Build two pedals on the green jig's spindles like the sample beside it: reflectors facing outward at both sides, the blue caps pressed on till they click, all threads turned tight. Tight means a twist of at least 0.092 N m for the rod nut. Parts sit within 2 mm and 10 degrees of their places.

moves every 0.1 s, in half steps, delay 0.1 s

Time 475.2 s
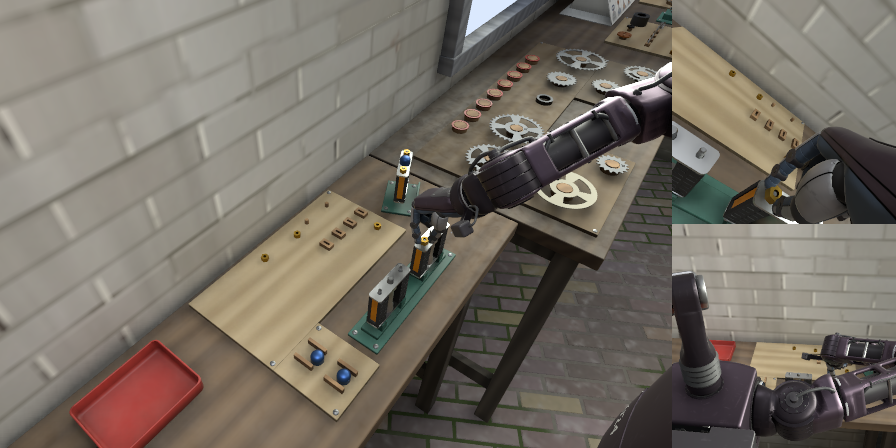C544 R539641386500600500433500574000t506533604i522546606m505538559r492535552l482534547e617577387

Rt509506498i497493497
Rt509507498i496492497
Rt509508497
Rt509509497i496491497
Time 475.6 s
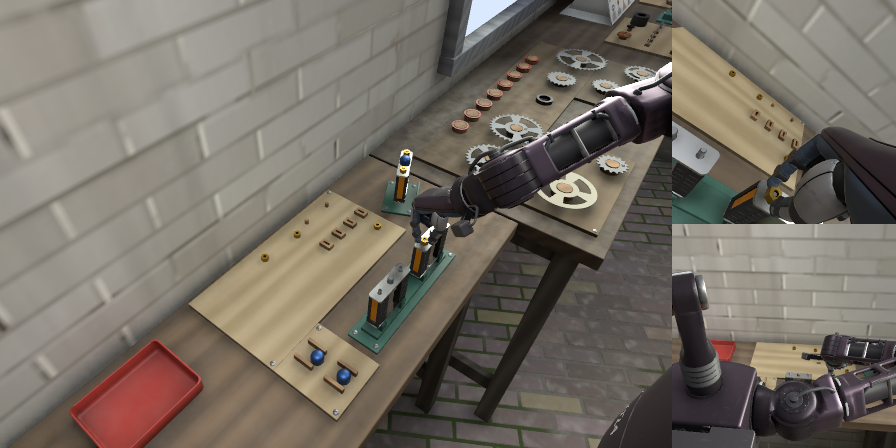C544 R538641386500600500432500574000t508531605i519548607m505538559r492535552l482534547e617577387

hold
hold
Rt504500500i498500500
Rt504498500i498502500
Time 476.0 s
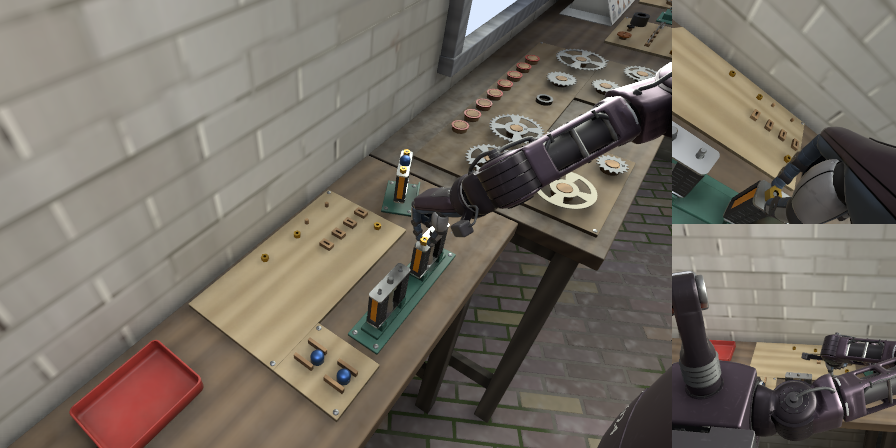C544 R539641386500600500432500574002t512529605i515550607m505538559r492535552l482534547e617577387

Rt503496499i498504499
Rt500497499i500503499
Rt495498500i505502500
Rt489501500i509499500
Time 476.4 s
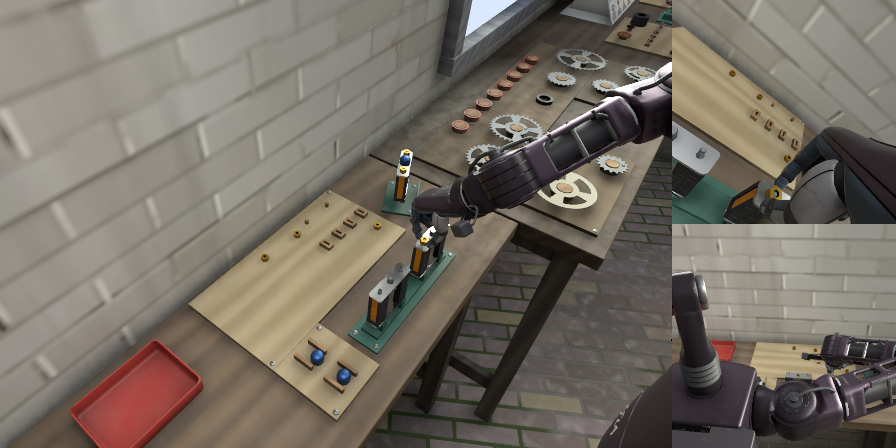C544 R538641386500600500433500574007t515526604i513553606m505538559r492535552l482534547e617577387

Rt488504500i510496500
Rt493506500i507494500
Rt500508499i501493499
Rt506510499i496490498
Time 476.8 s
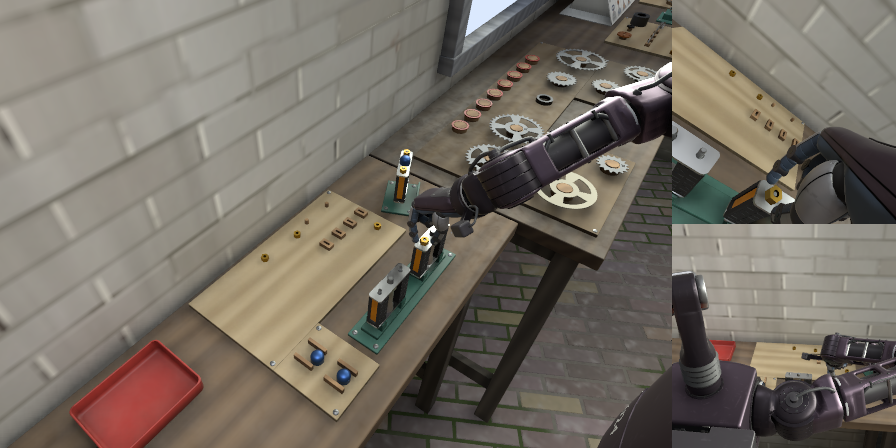C544 R539641386500600500433500574003t503528605i524550607m505538559r492535552l482534547e617577387

Rt508510498i494489497
Rt509506499i496493498
hold
R500500498i497493497
